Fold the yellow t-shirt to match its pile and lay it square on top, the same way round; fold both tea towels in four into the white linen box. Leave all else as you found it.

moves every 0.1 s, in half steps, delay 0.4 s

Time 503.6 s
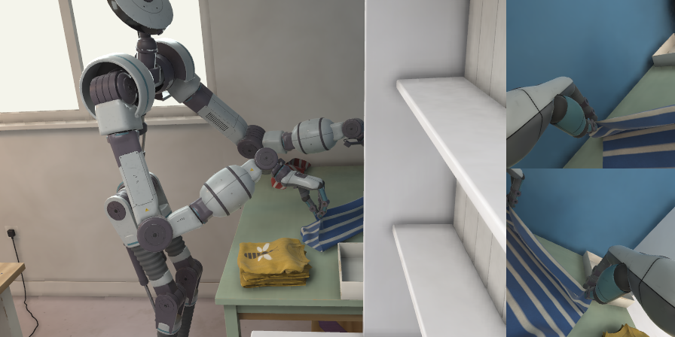C520 R542695654528595486586469459000t521547654i531562655m506562654e403692632 L624694724526595483419531550000t520455654i530438655m506439654e485669787

R473536533e469508517 L470538531
R473536535e469510519 L471538533
R475534532e471508519 L472534531
R476532528e473506516 L474532530
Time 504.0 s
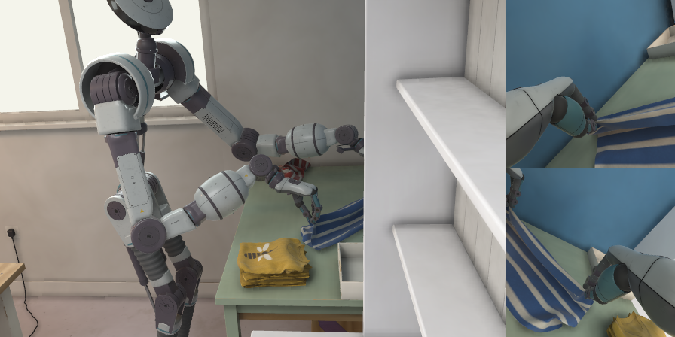C520 R537703660528595486586469459000t521547654i531562655m506562654e397694635 L618703730526595483419531550000t520455654i530438655m506439654e478673792

R477528526e474506514 L477526526
R483524522e480504513 L481522523
R486518518e484504510 L485518516
R492508510 L494508510
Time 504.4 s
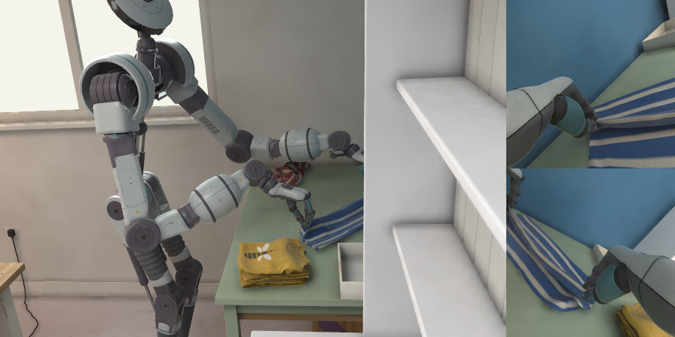C520 R532710667528595486586469459000t521547654i531562655m506562654e391696639 L612710737526595483419531550000t520455654i530438655m506439654e471676798

hold
hold
hold
hold
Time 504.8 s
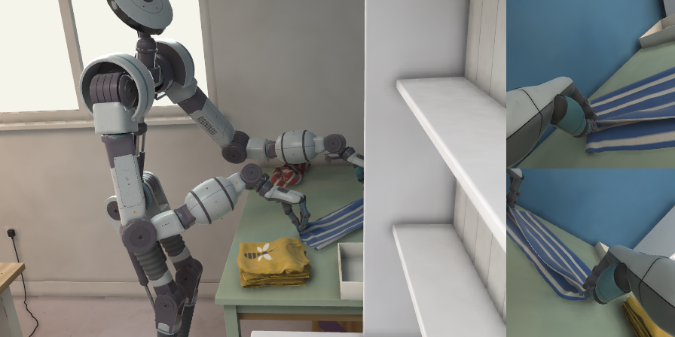C520 R528714671528595486586469459000t521547654i531562655m506562654e388696641 L609713740526595483419531550000t520455654i530438655m506439654e468677800

hold
L498498500
R500498500t504527489i497486494m500496496 Lt504473490i499514494m500504497
R498498502t502506496i498504499m500509499 L498498502t502493496i500496499m499490500
R498498502t501486499i499519500m500520501 L498498502t502511499i500482501m500485500
R498498502t502482500i501520501m501516501 L498498502t502516500i501481501m500479501
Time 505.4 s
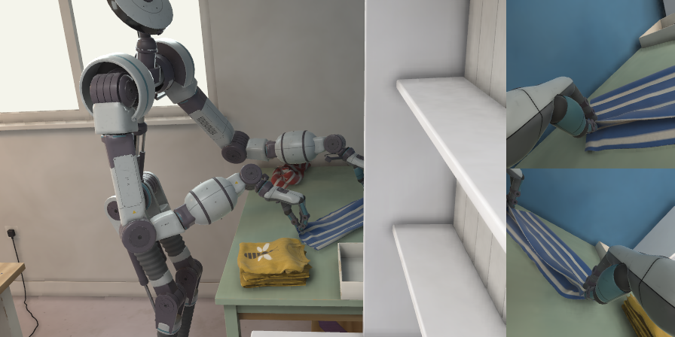C520 R528714671527595486586469459000t521547654i531562655m506562654e388696641 L609714741526595483419531550000t520455654i530438655m506439654e468677801

R498498502t501481501i501519500m500516501 L498498502t501518501i501481500m500484501
R498498502t500492500i500508499m500507500 Lt500508500i500491499
R498498502i500502499 L498498502t500501500
Rt500501500
